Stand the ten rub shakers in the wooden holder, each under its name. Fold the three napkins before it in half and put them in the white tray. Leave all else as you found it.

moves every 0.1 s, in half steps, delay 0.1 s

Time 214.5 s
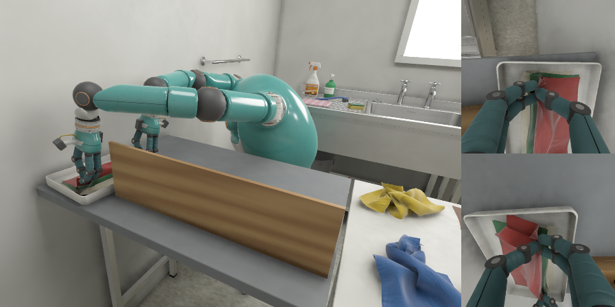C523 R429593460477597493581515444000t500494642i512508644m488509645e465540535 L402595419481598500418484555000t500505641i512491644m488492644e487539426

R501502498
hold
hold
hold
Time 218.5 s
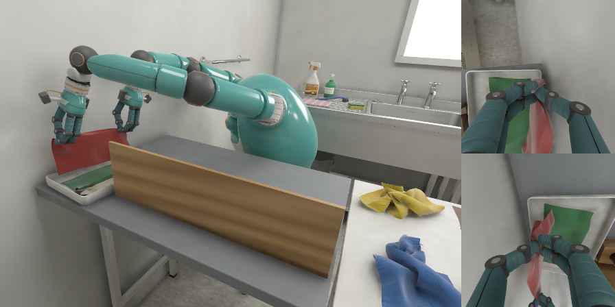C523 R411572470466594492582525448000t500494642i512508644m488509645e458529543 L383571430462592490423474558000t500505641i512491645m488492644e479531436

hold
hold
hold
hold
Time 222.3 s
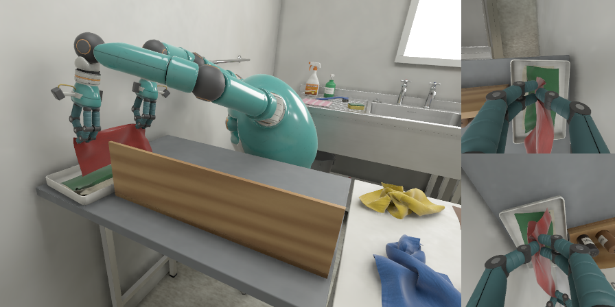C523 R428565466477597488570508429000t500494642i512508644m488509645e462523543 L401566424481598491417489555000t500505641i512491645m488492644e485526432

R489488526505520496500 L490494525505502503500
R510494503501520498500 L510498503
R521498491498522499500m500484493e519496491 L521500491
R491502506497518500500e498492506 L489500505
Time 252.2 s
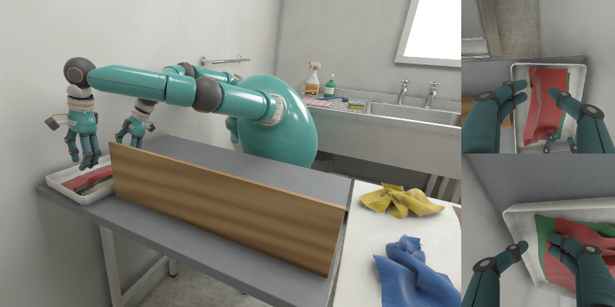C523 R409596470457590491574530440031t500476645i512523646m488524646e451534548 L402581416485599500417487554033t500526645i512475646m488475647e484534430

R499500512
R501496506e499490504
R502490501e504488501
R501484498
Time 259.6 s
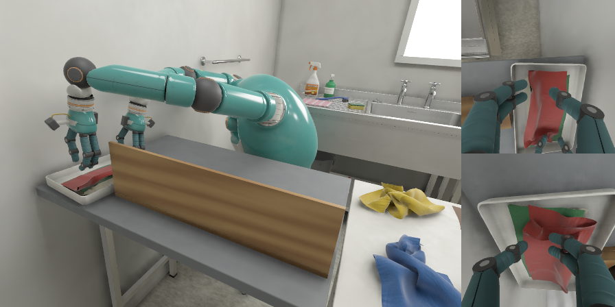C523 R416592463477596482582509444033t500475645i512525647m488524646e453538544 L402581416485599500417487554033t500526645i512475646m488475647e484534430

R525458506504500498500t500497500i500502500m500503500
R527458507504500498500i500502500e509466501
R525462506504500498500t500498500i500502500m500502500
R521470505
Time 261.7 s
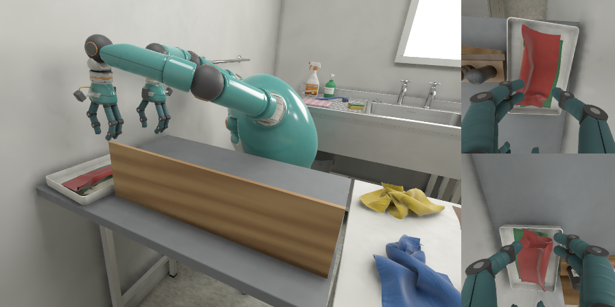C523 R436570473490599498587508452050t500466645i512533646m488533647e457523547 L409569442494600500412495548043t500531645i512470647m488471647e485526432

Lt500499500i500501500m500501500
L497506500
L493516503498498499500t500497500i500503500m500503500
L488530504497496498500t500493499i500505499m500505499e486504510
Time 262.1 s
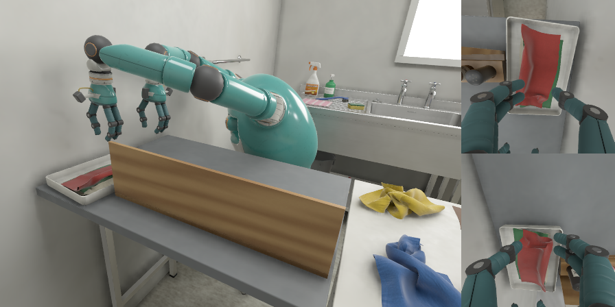C523 R436570473490599498587508452050t500466645i512533646m488533647e457523547 L408570442494600500412495548042t500530645i512471647m488471647e485527433

L482542504495494497500t500497500i500503500m500503500e484508513
L479548505493492495500t500496499i500503499m500504499
L478556504493492495500t500489497i500509498m500509498
L479558505493492495500t500496500i500504500m500504500
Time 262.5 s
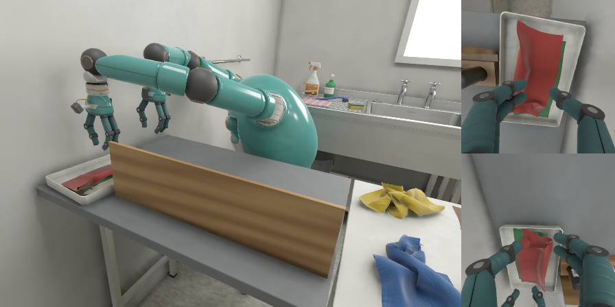C523 R436570473490599498587508452050t500466645i512533646m488533647e457523547 L405579443497600496410500544033t500525645i512475646m488475646e481529435

L482556504495494497500t500498501i500503501m500503501
L486550502497496498500t500500502i500502501m500502501
L490544500497496498500t500497501i500503501m500504501
L494538501i500504500m500505500
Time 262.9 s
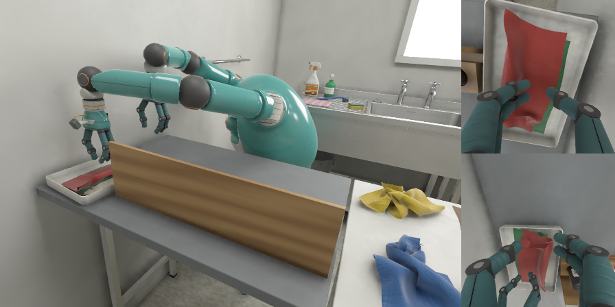C523 R436570473490599498587508452050t500466645i512533646m488533647e457523547 L401591443500600492408503540023t500521645i512480646m488480646e476534438

L499534502t500496499m500503499
L500526500t500488496i500509497m500509497
L500520500t500497499i500502499m500503499
L500510500t500491497i500508498m500508498
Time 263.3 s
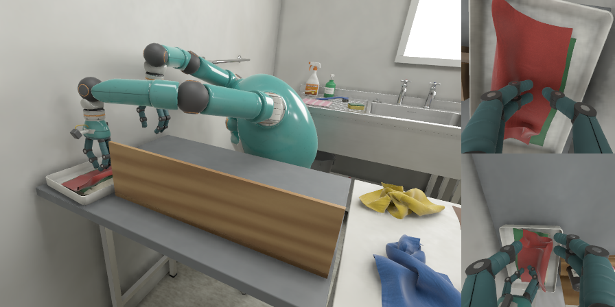C523 R436570473490599498587508452050t500466645i512533646m488533647e457523547 L401597443501600492408504539009t500512643i512486645m488487645e475538439

Lt500501501i500500501m500499501
Lt500494498i500505499m500504499
Lt500507503i500496502m500495502
hold
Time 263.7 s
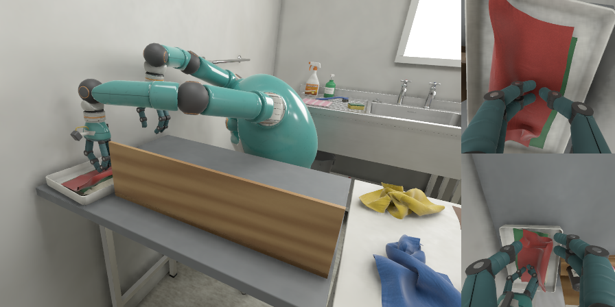C523 R436570473490599498587508452050t500466645i512533646m488533647e457523547 L401598443501600492408504539002t500509643i512489645m488489645e475538438

L504500498
L508500496t500503501m500498501
L514500490
L521500488498500499500
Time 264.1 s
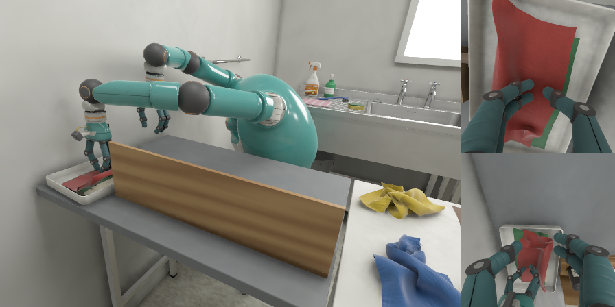C523 R436570473490599498587508452050t500466645i512533646m488533647e457523547 L402598443501600492408504539014t500516646i512485647m488485647e475538437

L525500486
L526500484500500497500
L528500481498498496500
L529500484
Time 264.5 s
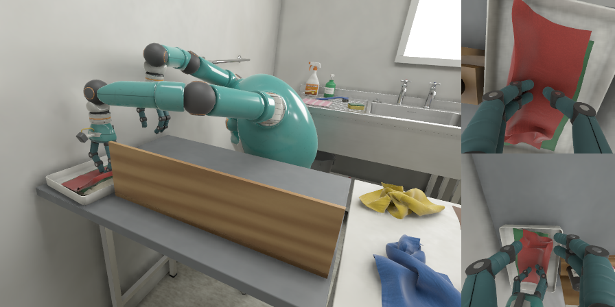C523 R436570473490599498587508452050t500466645i512533646m488533647e457523547 L407598439502600491408506539014t500516646i512485647m488485647e480537433

L526500484
L522500486500500497500
L517500490
L512500494
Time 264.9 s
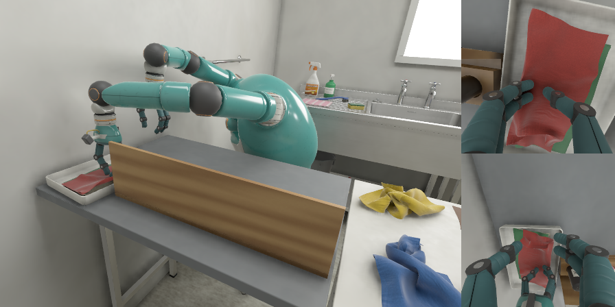C523 R436570473490599498587508452050t500466645i512533646m488533647e457523547 L413598436504599490408507538014t500516646i512485647m488485647e484536429

hold
hold
hold
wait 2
L501504498
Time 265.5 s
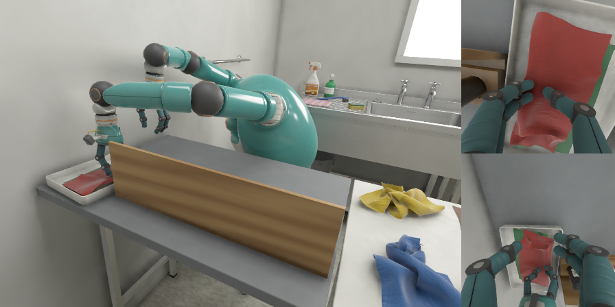C523 R436570473490599498587508452050t500466645i512533646m488533647e457523547 L414598436504599490408508538014t500516646i512485647m488485647e485536428

L502508497
L502510497
L501508498
L501506498
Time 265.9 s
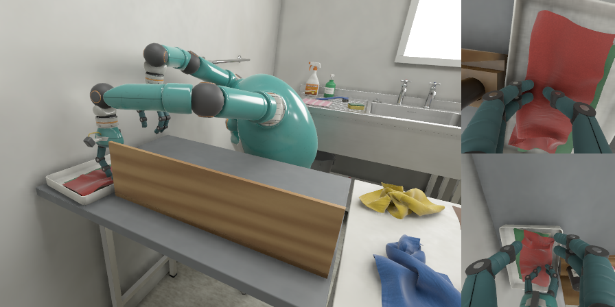C523 R436570473490599498587508452050t500466645i512533646m488533647e457523547 L414600435504599490408508538014t500516646i512485647m488485647e486537428

hold
hold
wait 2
L500488503
L500474507t500502500i500498500m500498500
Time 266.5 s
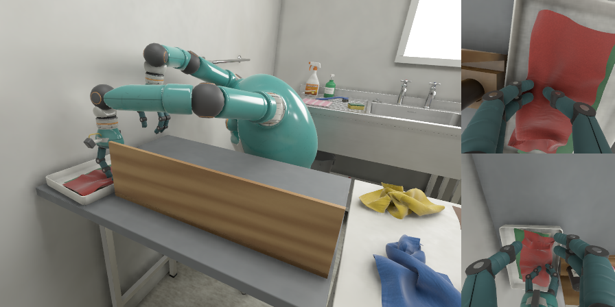C523 R436570473490599498587508452050t500466645i512533646m488533647e457523547 L414600435504599490408508538014t500516646i512485647m488485647e486537428

L496458509502502501500
L495448511503504502500t500504500i500496500m500496500e501472508
L492436511504506505500t500504500i500496500m500496500e501470508
L489428512505506506500m500496500
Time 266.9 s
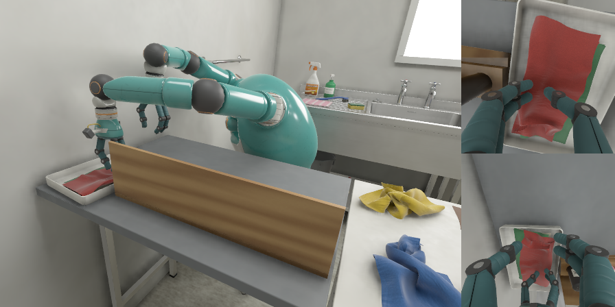C523 R436570473490599498587508452050t500466645i512533646m488533647e457523547 L414592437503600491408506540018t500518646i512483647m488483647e486533429

L488428514507506507500t500506500i500494500m500494500
L488434514507506507500t500503500i500496500m500496500
L489450512507506505500t500505500i500494500m500495500
L493468507505504503500
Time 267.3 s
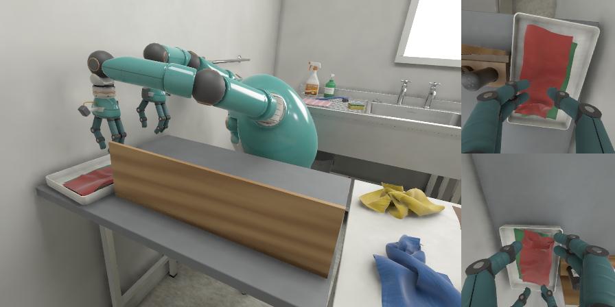C523 R436570473490599498587508452050t500466645i512533646m488533647e457523547 L411577440497600495410499544029t500524646i512478647m488478647e486528431

L495484504
hold
L500500500m500499500
hold
Rt500499500i500501500m500501500 Lt500501500i500499500m500499500
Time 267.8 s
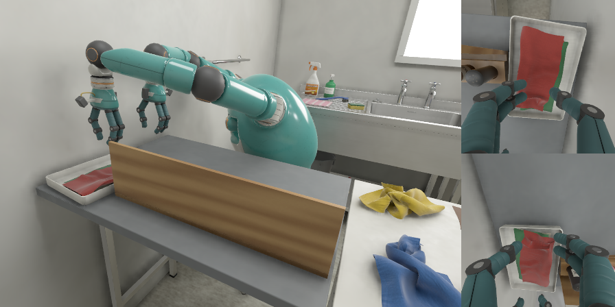C523 R436570473490599498587508452050t500466645i512533646m488533647e457523547 L410572441495600498411497545036t500527646i512473647m488474647e486527432

L500500500
R500498500t500497500i500503500m500503500 L500498500t500503500i500497500m500497500
R500496500i500503500m500503500 L502494501
R502494501t500496500i500504500m500504500 L502490504500502500500t500503500i500497500m500496500
R502492501503500500500t500496500i500505500m500505500 L502488504t500504500i500496500m500496500
R500490503t500496500e512490496 L500488503
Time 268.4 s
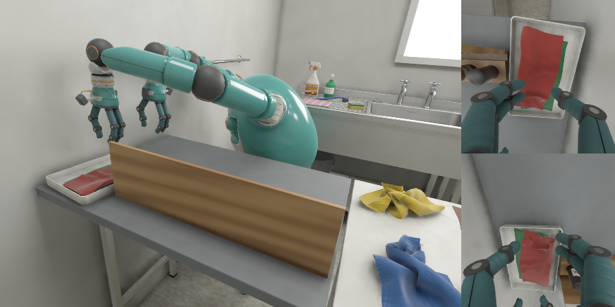C523 R436569474490599498587508452057t500462645i512536646m488536646e457522547 L410571441495600498411497546042t500530646i512471647m488471647e486527432

R502490501500500500500t500494500i500507500m500506500e506488502 L500486503t500507500i500494500m500494500
R500488503t500496500i500504500m500504500 L502484504502502501500t500503500i500497500m500497500
R500490503t500492500i500508500m500508500 L502484504t500508500i500492500m500492500
R500490503t500496500i500503500m500504500 L503484502t500503500i500497500m500496500
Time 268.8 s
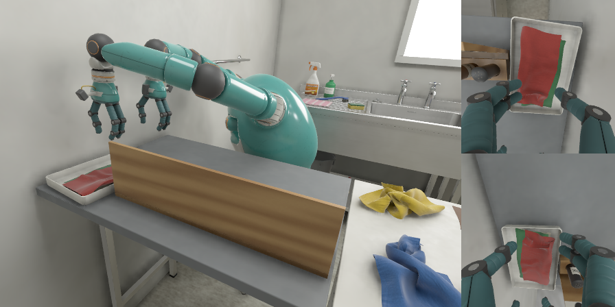C523 R436567474490599499587508452068t500457645i512542646m488542647e459521547 L410568442495600498412496547052t500535646i512466647m488466647e486525432

R502488501t500491500i500509500m500509500 L503484502t500509500i500491500m500491500
R502488501t500497500i500504500m500503500 L502484504502502501500t500503500i500497500m500497500
R500490503t500492500i500509500m500509500 L502484504t500509500i500491500m500491500
R500492503t500497500i500503500m500503500 L502486501t500504500i500496500m500496500
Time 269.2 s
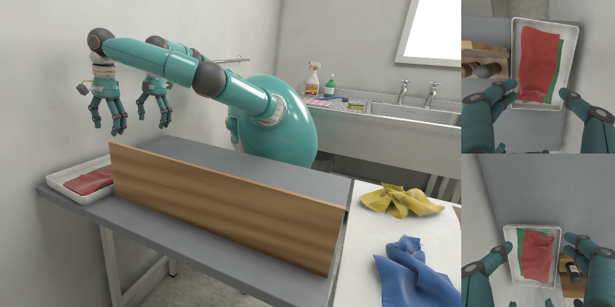C523 R436564474490599499587508452082t500450645i512549647m488549647e459520547 L411564443494600499412495548066t500542646i512459647m488459647e486524433

R502492501t500492500i500507500m500508500 L500488503t500508500i500492500m500492500
R502494501t500498500i500502500m500502500 L500490503t500504500i500496500m500496500
R502496501t500495500i500505500m500505500 L502494501500502500500t500505500i500495500m500495500
R500496500 L502496501
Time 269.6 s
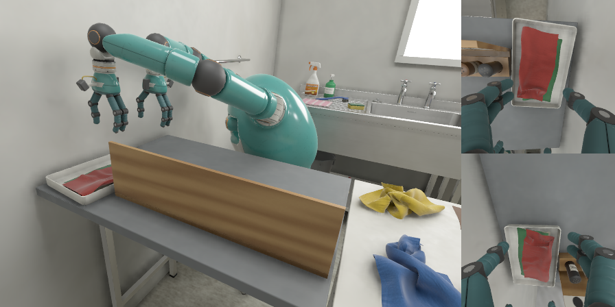C523 R437563475490599499587508452094t500444646i512555647m488555647e459519547 L411561443494600499412495548080t500549646i512452647m488452647e486523433

hold
R500500500
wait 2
B499500500
B492497500
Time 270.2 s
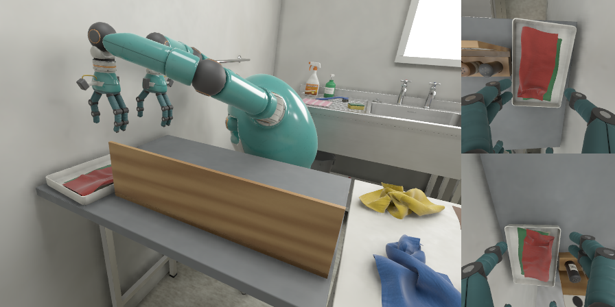C523 R437562475490599499587508452099t500441646i512557647m488557647e459519547 L411561443494600499413495549084t500552646i512450647m488450647e486523433

L500500500 B480493500
B466488501
B455484501
B448481501
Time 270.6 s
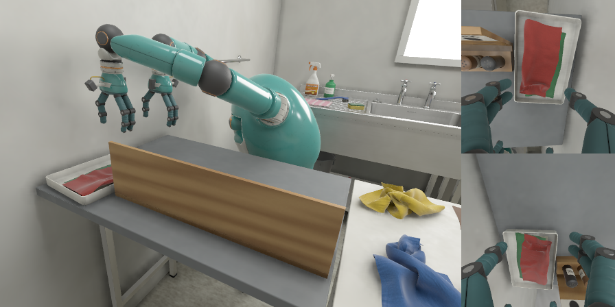C523 R443563479490600499587508452099t500441646i512557647m488557647e466519551 L418562447495600500413496548084t500552646i512450647m488450647e493523438

B445481501
B447482501
B453483500
B463487500
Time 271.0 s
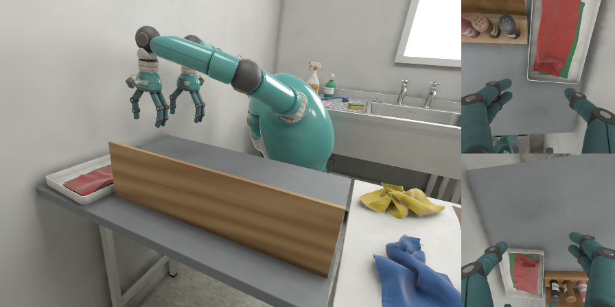C523 R465562493490599499587508452099t500441646i512557647m488557647e487519565 L439561461494600499413495548084t500552646i512450647m488450647e514523451

B476491501
B490496501
hold
hold
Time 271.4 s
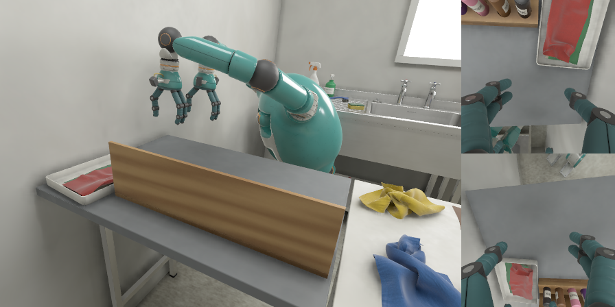C523 R476562500490599498588508452099t500441646i512557647m488558647e497519572 L451561468494600499412495548084t500552646i512450647m488450647e525523458

hold
hold
hold
hold
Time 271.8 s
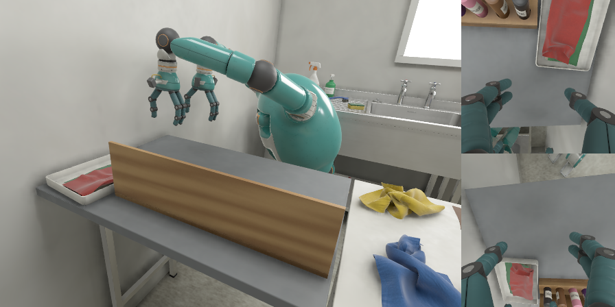C523 R475562499490599499588508452099t500441646i512557647m488558647e497519571 L449561467494600499412495548084t500552646i512450647m488450647e524523458

hold
hold
hold
hold
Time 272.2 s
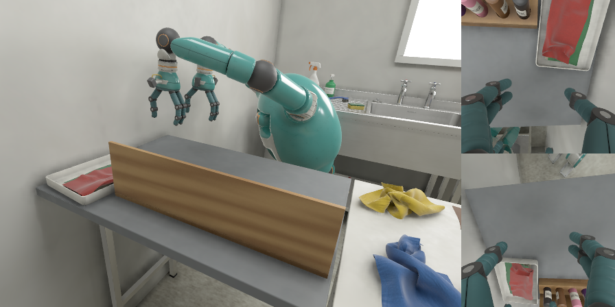C523 R475562499490599499588508452099t500441646i512557647m488558647e497519571 L449561467494600499412495548084t500552646i512450647m488450647e524523458

hold
hold
hold
hold
